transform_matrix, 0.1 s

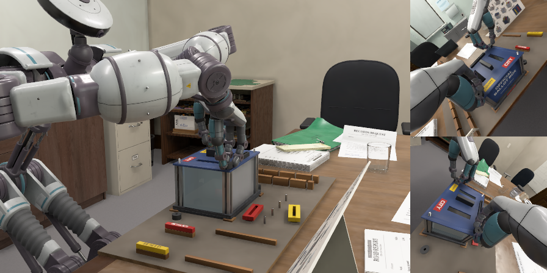R 725 -116 915, -1 -2 -100, 16 99 -2, 15, tips 20 40 153, 34 75 154, 8 76 154. L 586 77 916, -1 2 -100, -93 36 1, 15, tips 23 -40 153, 34 -74 154, 9 -75 155. Base. Camera 1177 -1154 1223, -43 88 -21, 90 44 -1
right matrix: -0.986 0.165 -0.009 0.725 0.165 0.986 -0.016 -0.116 0.007 -0.017 -1.000 0.915; gripper: 0.015; thumb: 0.020 0.040 0.153; index: 0.034 0.075 0.154; middle: 0.008 0.076 0.154
left matrix: -0.364 -0.931 -0.005 0.586 -0.931 0.364 0.017 0.077 -0.014 0.011 -1.000 0.916; gripper: 0.015; thumb: 0.023 -0.040 0.153; index: 0.034 -0.074 0.154; middle: 0.009 -0.075 0.155
base: 0.000 0.000 0.000

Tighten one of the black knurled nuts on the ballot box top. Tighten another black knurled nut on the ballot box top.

right matrix: -0.871 0.492 -0.004 0.725 0.492 0.871 -0.005 -0.114 0.001 -0.006 -1.000 0.916; gripper: 0.000; thumb: 0.023 0.049 0.151; index: 0.033 0.070 0.153; middle: 0.009 0.073 0.153
left matrix: -0.661 -0.751 -0.002 0.587 -0.751 0.661 0.000 0.078 0.001 0.002 -1.000 0.917; gripper: 0.000; thumb: 0.022 -0.048 0.151; index: 0.033 -0.072 0.153; middle: 0.009 -0.072 0.153
